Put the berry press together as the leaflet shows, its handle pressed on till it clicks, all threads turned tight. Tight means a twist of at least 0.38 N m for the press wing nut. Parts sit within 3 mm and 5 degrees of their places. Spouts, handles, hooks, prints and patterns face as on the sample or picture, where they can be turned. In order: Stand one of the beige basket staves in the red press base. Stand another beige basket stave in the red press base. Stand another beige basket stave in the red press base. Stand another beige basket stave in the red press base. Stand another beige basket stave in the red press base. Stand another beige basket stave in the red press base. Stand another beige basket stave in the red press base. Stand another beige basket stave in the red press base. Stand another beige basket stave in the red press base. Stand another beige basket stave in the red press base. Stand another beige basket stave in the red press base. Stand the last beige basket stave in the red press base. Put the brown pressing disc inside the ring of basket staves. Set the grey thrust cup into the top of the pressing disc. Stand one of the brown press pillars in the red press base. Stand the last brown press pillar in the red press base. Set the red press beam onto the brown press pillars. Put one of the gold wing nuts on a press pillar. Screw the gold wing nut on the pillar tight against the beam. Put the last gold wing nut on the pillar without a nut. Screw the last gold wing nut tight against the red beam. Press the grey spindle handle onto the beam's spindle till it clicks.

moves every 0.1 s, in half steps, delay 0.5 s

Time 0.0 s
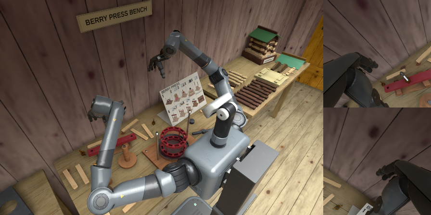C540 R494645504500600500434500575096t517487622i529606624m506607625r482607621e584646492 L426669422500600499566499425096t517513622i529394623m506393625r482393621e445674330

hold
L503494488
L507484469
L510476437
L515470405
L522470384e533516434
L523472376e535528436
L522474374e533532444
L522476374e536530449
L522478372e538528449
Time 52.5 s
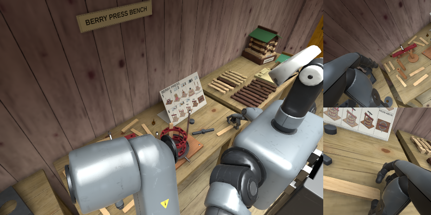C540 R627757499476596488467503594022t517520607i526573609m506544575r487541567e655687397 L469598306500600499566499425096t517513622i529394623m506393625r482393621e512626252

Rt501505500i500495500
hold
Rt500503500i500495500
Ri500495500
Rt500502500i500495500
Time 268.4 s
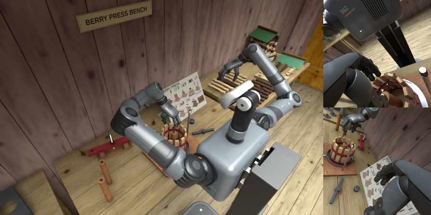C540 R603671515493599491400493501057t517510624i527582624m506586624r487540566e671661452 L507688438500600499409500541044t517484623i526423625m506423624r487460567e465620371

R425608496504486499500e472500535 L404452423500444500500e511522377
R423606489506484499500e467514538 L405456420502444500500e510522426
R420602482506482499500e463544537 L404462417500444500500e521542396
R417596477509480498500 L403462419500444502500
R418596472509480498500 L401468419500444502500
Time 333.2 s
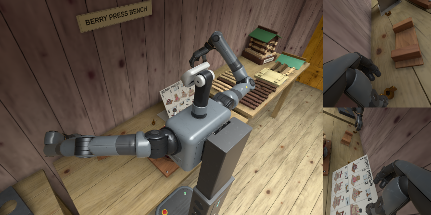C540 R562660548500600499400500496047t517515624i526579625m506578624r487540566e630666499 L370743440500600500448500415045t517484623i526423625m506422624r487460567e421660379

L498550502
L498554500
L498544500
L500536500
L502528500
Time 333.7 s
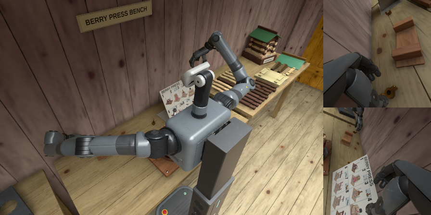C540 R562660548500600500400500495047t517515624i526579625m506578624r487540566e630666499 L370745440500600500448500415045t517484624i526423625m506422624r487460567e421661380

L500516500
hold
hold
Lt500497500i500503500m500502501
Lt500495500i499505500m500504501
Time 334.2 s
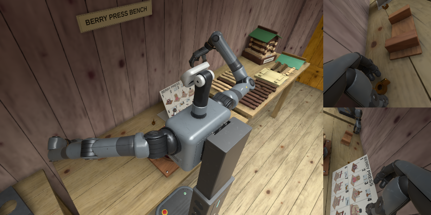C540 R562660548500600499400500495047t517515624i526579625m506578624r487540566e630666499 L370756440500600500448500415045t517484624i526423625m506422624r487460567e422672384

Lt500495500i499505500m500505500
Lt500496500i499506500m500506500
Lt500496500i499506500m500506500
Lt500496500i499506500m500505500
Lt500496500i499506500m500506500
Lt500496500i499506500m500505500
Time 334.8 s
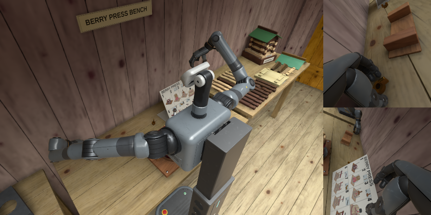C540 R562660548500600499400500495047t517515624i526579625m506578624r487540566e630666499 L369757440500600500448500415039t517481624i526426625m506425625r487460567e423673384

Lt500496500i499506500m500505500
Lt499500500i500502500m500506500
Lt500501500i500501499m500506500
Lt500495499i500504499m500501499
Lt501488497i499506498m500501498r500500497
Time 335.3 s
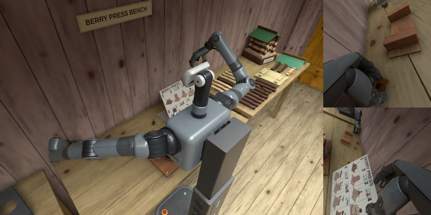C540 R562660548500600499400500495047t517515624i526579625m506578624r487540566e630666499 L369757440500600500448500415024t517475624i525435625m506434625r487460567e423673384

Lt501487497m500502498
Li499506498m500504498r500500497
Lr500500497
Lr500500497
Lr500500497
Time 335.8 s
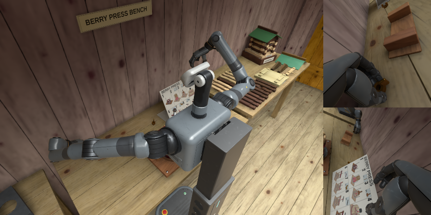C540 R562660548500600499400500495047t517515624i526579625m506578624r487540566e630666499 L369757440500600500448500415021t517475624i525439625m506438625r487460567e423673384

Lt502489498i499507498r500500497
L500496500m500505498
L500476500500502500500r500499497
L502450498500504500500t502488497
L507416497500516500500t502487497i499508498
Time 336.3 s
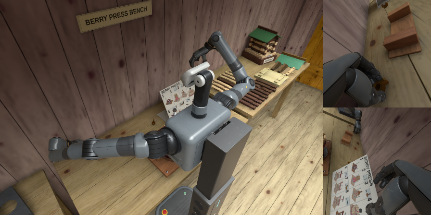C540 R562660548500600499400500495047t517515624i526579625m506578624r487540566e630666499 L369757440500600500448500415019t516474623i525439625m506437624r487460561e423673384

L515390497500528500500t502486497m500505498r500499499e493424486
L531378497500534500500m500506498e498408481
L548378494498534500500r500499499
L563384492498536500500i499509497
L576392488500536498500
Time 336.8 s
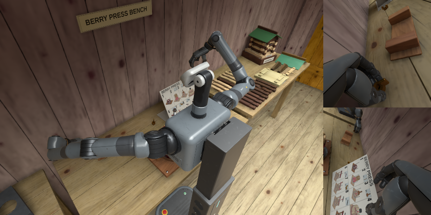C540 R562660548500600499400500495047t517515624i526579625m506578624r487540566e630666499 L370750440500600500445500416019t517474624i525439625m506438624r487459557e421664381

L589402487500536498500
L597412487498536498500
L605420486498536498500
L609428487498538498500
L614434486498538498500
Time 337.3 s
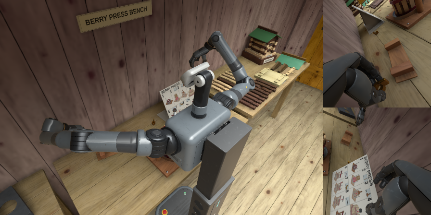C540 R562660548500600499400500495047t517515624i526579625m506578624r487540566e630666499 L382719439499600500422499437018t517473624i525439625m506438625r486458556e422641371

L618440485498536498500
L620446484498536498500e520480467
L622450484500536498500
L624454485498536498500
L626460485498536498500
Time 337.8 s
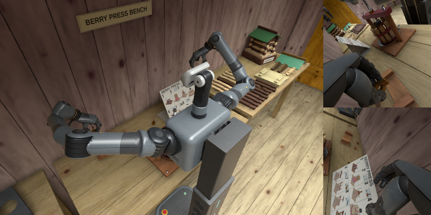C540 R562660548500600499400500495047t517515624i526579625m506578624r487540566e630666499 L409697435499600500406499467018t517473624i525439625m506438625r486458556e428631357

L627464483498536498500
L627466483498536498500
L628470485498536498500
L630478486500536498500e499470533
L631486484500534498500
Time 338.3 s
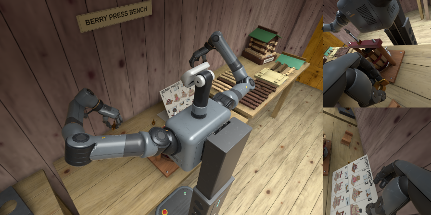C540 R562660548500600499400500495047t517515624i526579625m506578624r487540566e630666499 L442683431499600500400499500018t517473624i525439625m506438625r486458556e432627351

L622498484498532498500
L590522489498520498500
L555542494
L524546495
L507538497
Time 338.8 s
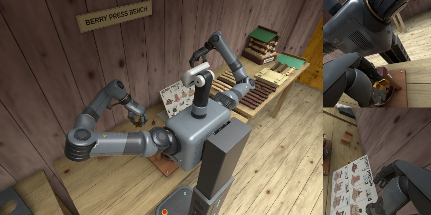C540 R562660548500600499400500495047t517515624i526579625m506578624r487540566e630666499 L476675427499600501406499533018t517473624i525439625m506438625r486458556e432621357

L500522500
hold
hold
hold
hold
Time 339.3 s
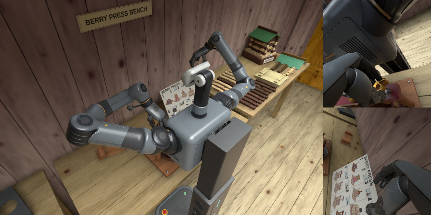C540 R562660548500600499400500495047t517515624i526579625m506578624r487540566e630666499 L494683425500600500410500544018t517473624i525439625m506438625r486458556e431620366

L500504498
L500508500
L500508500
L500508500
L500510500
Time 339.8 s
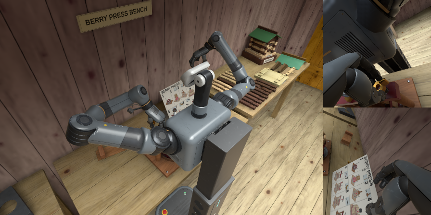C540 R562660548500600499400500495047t517515624i526579625m506578624r487540566e630666499 L494685425500600500410500544018t517473624i525439625m506438625r486458556e430620366

L500510500
L500510500e503494503
L500510500t503486496m500505498e502496500
L502508500
L502508500
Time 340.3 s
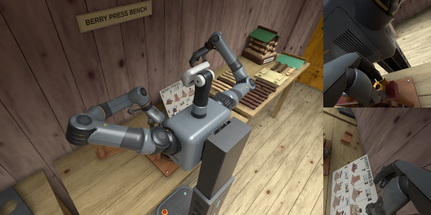C540 R562660548500600499400500495047t517515624i526579625m506578624r487540566e630666499 L494687425500600500410500544018t517473624i525439625m506438625r486458556e430620367

hold
L500504502
hold
hold
L498504500502544500500
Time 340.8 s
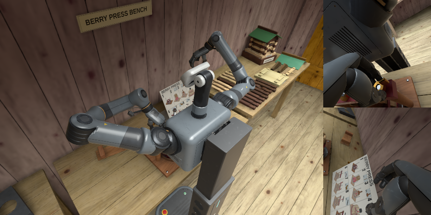C540 R562660548500600499400500495047t517515624i526579625m506578624r487540566e630666499 L494689424500600500410500544018t518474624i525439625m506438624r486458556e430620368

L496504499502588500500
L497504503500606502500e510478613
L497504503498608502500
L496504501500608500500t500487497i499510497m500503499e526482594
L497504503500600500500
L497504503500564502500
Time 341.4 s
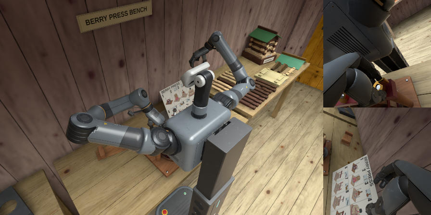C540 R562660548500600500400500495047t517515624i526579625m506578624r487540566e630666499 L494690424500600501422499562018t518474623i525439625m506438624r486458556e430619377

L500504502500524500500
hold
hold
L500500500
Lt499487497m500504499
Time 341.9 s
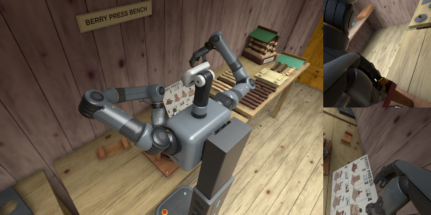C540 R562660548500600500400500495047t517515624i526579625m506578624r487540566e630666499 L493690425501600500504500600018t518473623i525439625m506438624r486458556e435615398

hold
hold
L500500500
hold
hold
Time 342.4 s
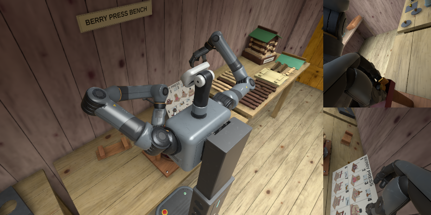C540 R562660548500600499400500495047t517515624i526579625m506578624r487540566e630666499 L493690425501600500508500600018t518473623i525439625m506438624r486458556e436615399

hold
L500500500
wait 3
Lt501489498i499508498m500503499
Lt500496499i500503499m500501499
Lt500501500i500499500m500499500
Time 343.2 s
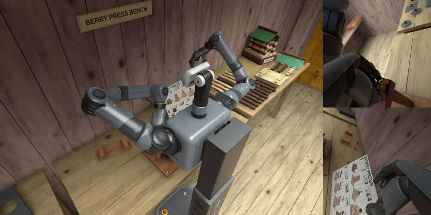C540 R562660548500600499400500495047t517515624i526579625m506578624r487540566e630666499 L493690425501600500508500600022t517475624i525437625m506436625r486458556e435615398

Lt500501500i500499500m500499500
Lt500502500i500498500m500498500
Lt500502500i500498500m500498500
Lt500505500i501494500m500494500r500500501
Lt500504500i501492500m500494500r500501505
Lt500501500r500501506
Lt500498500r500501505
L500498500t500498500r500501505
L500490500i500500499r500501504
L500480500r500501503
L500474500
L500470500r500500501
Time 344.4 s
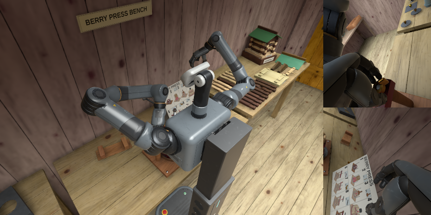C540 R562660548500600499400500495047t517515624i526579625m506578624r487540566e630666499 L493690425501600500508500600033t517479624i526429625m506429625r487459561e435615398

L500468500
L500470500
L500480500
hold
hold
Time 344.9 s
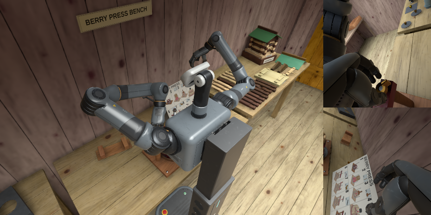C540 R562660548500600499400500495047t517515624i526579625m506578624r487540566e630666499 L493685425501600500508500600032t517477624i526429624m506429625r487460566e436613396

hold
Lt503499500i500497501
Lt525489499i501484501m500489503r500500505
Lt546468488i504456493m500462502r500494529
Lt547449471i506442479m500443494r497456551
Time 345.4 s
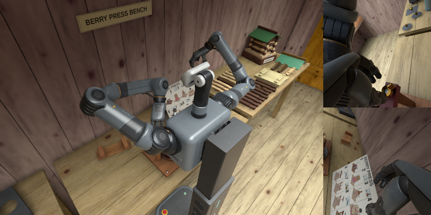C540 R562660548500600499400500495047t517515624i526579625m506578624r487540566e630666499 L493680425501600500508500600032t517477624i526429624m506429625r487460567e436612395

Lt523440458i505454477m500437477r493412534
Lt495450462i503474480m500458475r492409500
Lt486471479i501489489m500479483
Lt490490494i500498498m500497498r498481487
Lt493500504i499506506m500519514r500499499
Lt492509511i498518516m500576519r504544519
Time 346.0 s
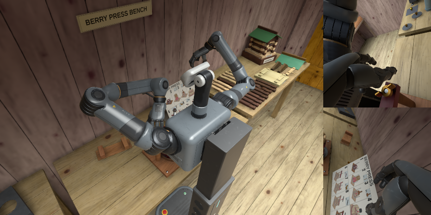C540 R562660548500600499400500495047t517515624i526579625m506578624r487540566e630666499 L493680425501600500508500600042t574427596i532369608m506369620r484415620e436612395

Lt487516515i497522517m500603482r508591500
Lt479519513i498517511m500579445r507591455
Lt483514508i499511506m500533448r503551440
Lt489507503i499508504m500505476
Lt497504501m500500493
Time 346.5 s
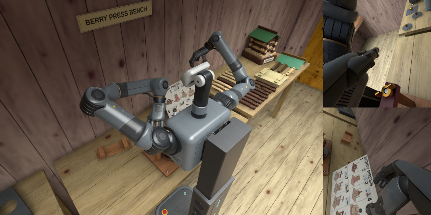C540 R562660548500600499400500495047t517515624i526579625m506578624r487540566e630666499 L493680425501600500508500600012t557402581i532367607m506381624r480373611e436612395

Lt498502500m500499495r500499497
L501500506504500501500t499501500
L504502519510500500500r500500499
L508506530514500501500
L507506534516500502500
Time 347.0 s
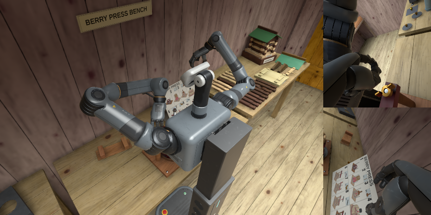C540 R562660548500600499400500495047t517515624i526579625m506578624r487540566e630666499 L493680425501600500508500600000t536422594i530389620m506460569r487463561e436612395

L507508532514500501500
L505510524510500500500
L503516513506500499500e503496505
L499522504
L492520507
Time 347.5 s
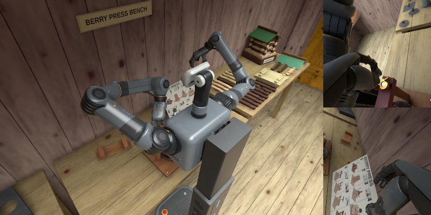C540 R562660548500600499400500495047t517515624i526579625m506578624r487540566e630666499 L494681431500600509508491599000t535423594i530390621m506459565r487463559e437611397

L481510520
L480502535
L490500543
L509500543
L526500539i500503501
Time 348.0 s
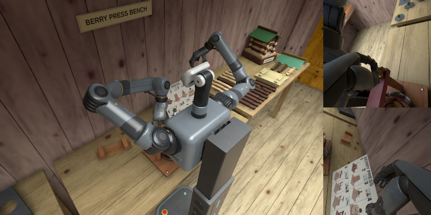C540 R562660548500600499400500495047t517515624i526579625m506578624r487540566e630666499 L494685435500599514508486599000t535423594i530390621m506459565r487463559e438612399

L539500527i500504501
L546500512502500500500i500505501
L547500492
L541500472i500503501
L528500459i500502501e506488493
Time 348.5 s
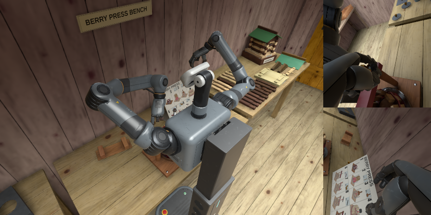C540 R562660548500600500400500495047t517515624i526579625m506578624r487540566e630666499 L494686445500599514508486599000t535423594i530386619m506459565r487463559e440613407

L510500453i500499500
L492500453i500497499
L474500459
L461500471
L452500487i501493498
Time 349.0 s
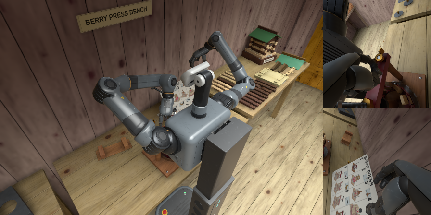C540 R562660548500600499400500495047t517515624i526579625m506578624r487540566e630666499 L504686442500599515509485599000t535423594i529394622m506459565r487463559e444611411

L452500506
L458500523i501494498
L471502539
L490502547
L508500547e518494537
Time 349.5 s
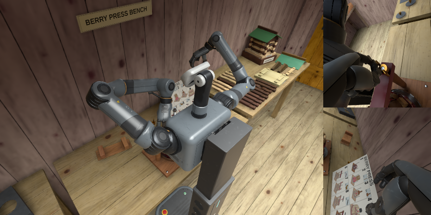C540 R562660548500600499400500495047t517515624i526579625m506578624r487540566e630666499 L498686434500599515508485599000t535423594i529393621m506459565r487463559e438612401

L525500543i500503501e525492543
L539500529
L546500512i500505502
L546500494i499506502
L542500477i499506502
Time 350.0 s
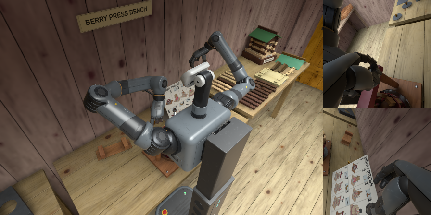C540 R562660548500600500400500495047t517515624i526579625m506578624r487540566e630666499 L492686443500599514508486599000t535423594i530384618m506459565r487463559e439613404

L529500461i500504502
L513500452
L494500452i500499500
L477500458
L462500469i500498499e475500454
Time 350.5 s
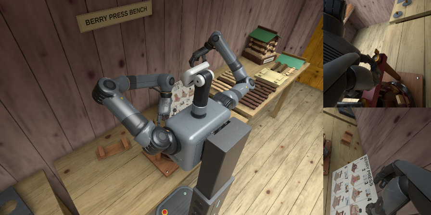C540 R562660548500600499400500495047t517515624i526579625m506578624r487540566e630666499 L503686445500599515509485599000t535423594i529391621m506459565r487463559e444612412

L454500486i500496499
L452500502
L456500521i501495498
L467502536i500496498
L485502548i500497499
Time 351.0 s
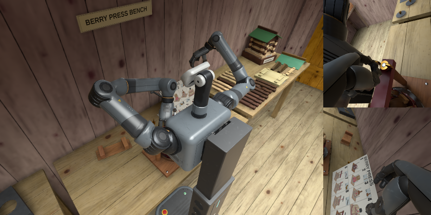C540 R562660548500600499400500496047t517515624i526579625m506578624r487540566e630666499 L500686434500599515508485599000t535423594i529396623m506459565r487463559e440611404

L506500548
L523500542i500502501
L536500531i500503501
L546500514i500504502
L548500496i500505502e523488524
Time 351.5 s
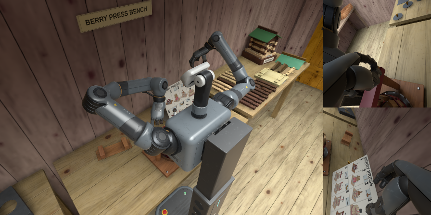C540 R562660548500600500400500495047t517515624i526579625m506578624r487540566e630666499 L491686440500599515508485599000t535423594i530386619m506459565r487463559e437614402

L542500479i499506502
L533500464i500504501
L517500452
L496500452
L476500460
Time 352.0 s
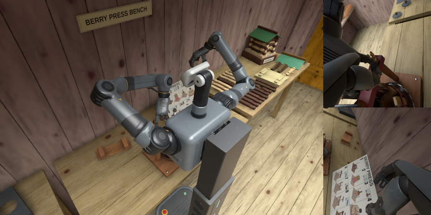C540 R562660548500600499400500495047t517515624i526579625m506578624r487540566e630666499 L500687446500599515509485599000t535423594i530388620m506459565r487463559e443612412

L472500471i500496499
L481500485i501495498
hold
Li501495498
hold
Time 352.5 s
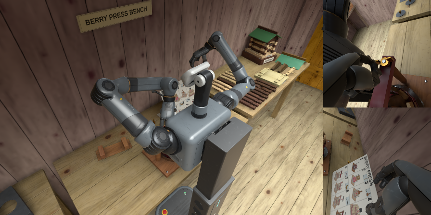C540 R562660548500600499400500496047t517515624i526579625m506578624r487540566e630666499 L503687436500599515508485599000t535423594i529395622m506459565r487463559e441612407

L490500498
L472500496i500497499
L459500499
L459500511
L465502527i500498500e497502495
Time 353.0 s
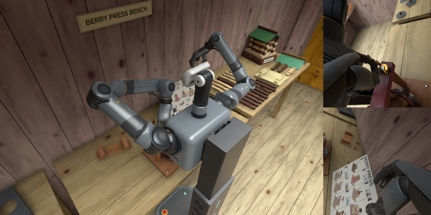C540 R562660548500600499400500495047t517515624i526579625m506578624r487540566e630666499 L501687434500599515508485599000t535423594i529391621m506459565r487463559e439612404

L479502540
L496500546i500502501
L513500544i500502501
L527500537
L538500525i500504502
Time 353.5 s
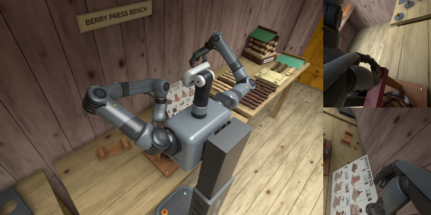C540 R562660548500600500400500495047t517515624i526579625m506578624r487540566e630666499 L492687436500599515508485599000t535423594i530386619m506459565r487463559e436614400

L543500511
L544500495i499506503
L539500480i500505502
L530500466
L518500457i500502500e499490485
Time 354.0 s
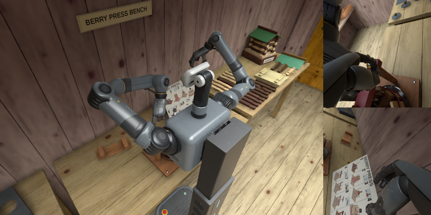C540 R562660548500600500400500495047t517515624i526579625m506578624r487540566e630666499 L496687446500599514508486599000t535423594i530384618m506459565r487463559e441614409

L500500453i500502500e492490474
L484500460
L470500471
L467502480
L477502491i501494498
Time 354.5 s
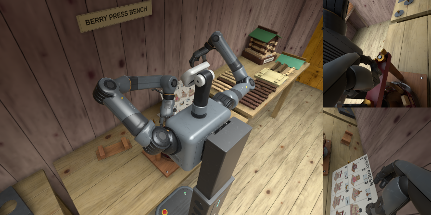C540 R562660548500600499400500496047t517515624i526579625m506578624r487540566e630666499 L505687441500599515509485599000t535423594i529394622m506459565r487463559e443612411

Li501492497
Li501491496
Li501493497
Li501492497
L491500496i501491497
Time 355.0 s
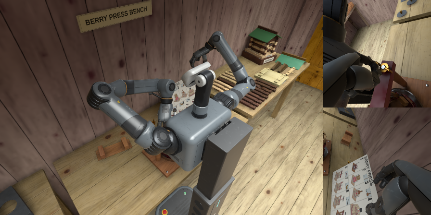C540 R563660548500600499400500496047t517515624i526579625m506578624r487540566e630666499 L501687434500599515507485599000t535423594i529399623m506459565r487463559e439612404

L486500497i501491497
L482500498i501490497
L480500498
L478500497i501490497
L476500499i501490496
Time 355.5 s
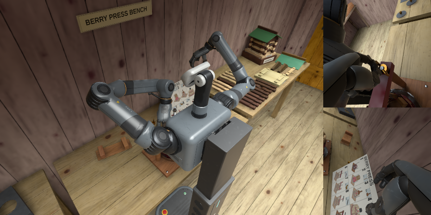C540 R563660548500600499400500495047t517515624i526579625m506578624r487540566e630666499 L500687434500599515507485599000t535423594i529396621m506459565r487463559e439612403

L473500500i501488495
L471500502i501488495
L493502496500500500500i501488495
L495502495500502500500
Li501496498
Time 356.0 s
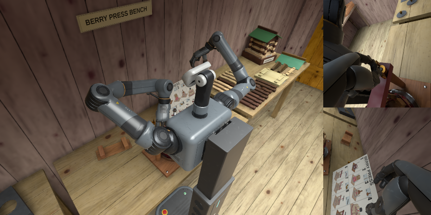C540 R563660548500600499400500496047t517515624i526579625m506578624r487540566e630666499 L498687435500599515506485599000t535423594i529393622m506459565r487463559e437613401

Li500505502
Li499508504
R506500501 Li499508504
L501496504i499508504
L497486505i499505502
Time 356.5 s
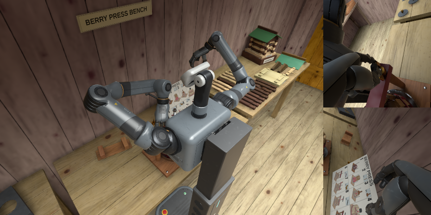C540 R561660548500600500400500495047t517515624i526579625m506578624r487540566e630666499 L497687434501599515504485599000t535423594i531380616m506459565r487463559e437613401

L497478505i499506503
L497474503500502502500i499507503
R498502502 L496478501498502502500i499507503
L498488500i500502500
Li500499499
